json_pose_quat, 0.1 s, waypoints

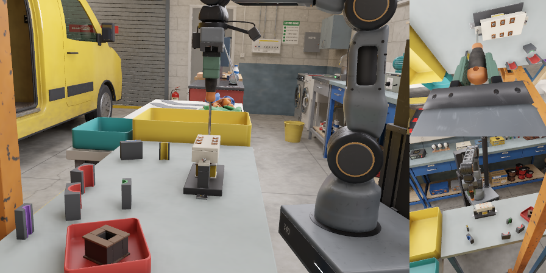R 364 -162 252, 0 1 -100, 24 97 1, 31. Base. Camera 535 723 298, -17 -96 -22, -98 17 4
{"arm": {"position": [0.364, -0.162, 0.252], "rotation": [0.000, 0.119, 0.993, 0.004], "gripper": 0.031}, "base": [0.000, 0.000, 0.000]}

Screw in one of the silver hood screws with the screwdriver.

{"arm": {"position": [0.363, -0.161, 0.256], "rotation": [-0.001, -0.241, 0.971, 0.004], "gripper": 0.000}}
